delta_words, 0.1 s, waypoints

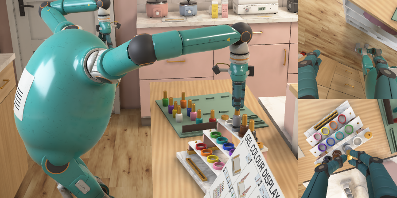R 266 529 1366, 1 100 6, 23 -6 97, 3, tips 0 -9 145, 12 14 146, -12 10 146. L -229 532 2169, 0 100 0, 42 0 -91, 126, tips 0 75 145, 12 -74 147, -12 -74 147. Base. Camera 750, -1 34 94, 100 4 0

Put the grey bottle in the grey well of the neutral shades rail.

R right 1 down 1 tipaway 1 cw 1 tipright 1 close 3t500507497i500492497m500497499 L right 0 B500500500
